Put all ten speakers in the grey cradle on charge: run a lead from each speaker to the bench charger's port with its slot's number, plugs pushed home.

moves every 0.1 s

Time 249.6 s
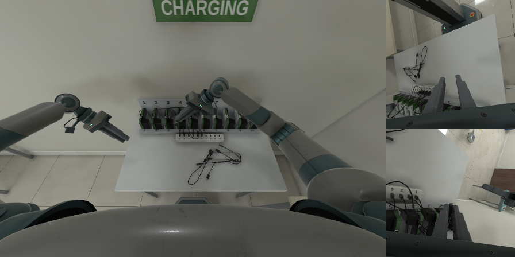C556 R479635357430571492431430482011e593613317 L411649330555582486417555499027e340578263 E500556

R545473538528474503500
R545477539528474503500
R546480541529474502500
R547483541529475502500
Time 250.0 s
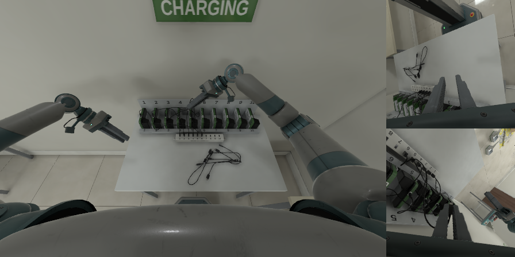C556 R492628370430571493443439445011e601605320 L411649330555582486417555499027e340578263 E500556

R547486541529475501500
R546492540529475501500
R544500538529475501500
R537513533529475501500
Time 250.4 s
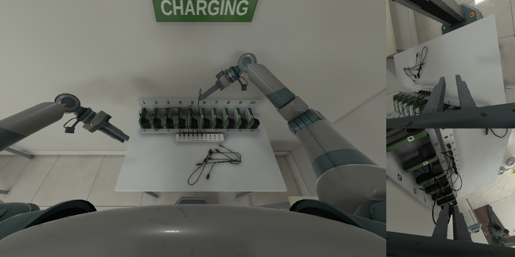C556 R509626386429571497470466411011e605599321 L411649330555582486417555499027e339578263 E500556

R529527526528475501500
R519542517525478500500
R510553509522482500500
R504560503516487500500e491522491
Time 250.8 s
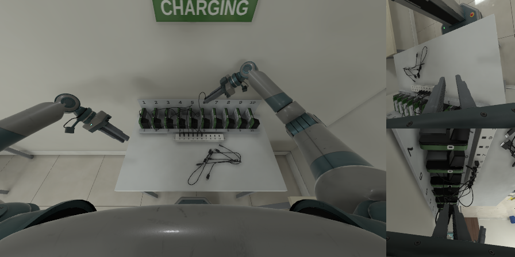C556 R515640392429571498495493400011e604603319 L411649330555582486417555499027e339578263 E500556

R501561500511491500500
R500558499
R500552498
R500542498
